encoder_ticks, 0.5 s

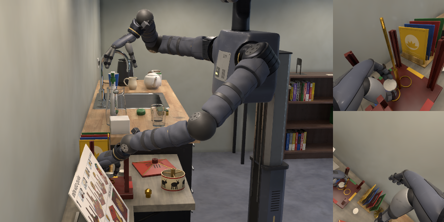R joints 89 53 -62 122 69 -98 62, 494 -198 499, 0 0 -100, 100 0 0, 96, tips 15 -12 123, 21 106 124, 4 106 125, -13 107 122, -28 104 102. L joints 51 21 -83 69 69 -22 18, 573 -28 95, -11 -40 -91, -85 51 -12, 30, tips 15 -25 124, 23 -66 125, 6 -72 125, -10 -42 58, -21 -41 53. Torso joints 881. Base. Camera 771 1583 735, -25 -94 -23, -97 26 1
3064,2647,1340,3434,2839,930,2756,96,15,-12,123,21,106,124,4,106,125,-13,107,122,-28,104,102,2633,2292,1103,2831,2838,1800,2255,30,15,-25,124,23,-66,125,6,-72,125,-10,-42,58,-21,-41,53,881,0,0,2048

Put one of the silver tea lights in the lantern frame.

3064,2648,1341,3435,2839,930,2756,96,15,-12,123,21,106,124,4,106,125,-13,107,122,-28,104,102,2572,2267,1190,2728,3177,1788,1894,14,15,-31,123,23,-66,125,6,-67,124,-10,-42,57,-21,-41,53,881,0,0,2048
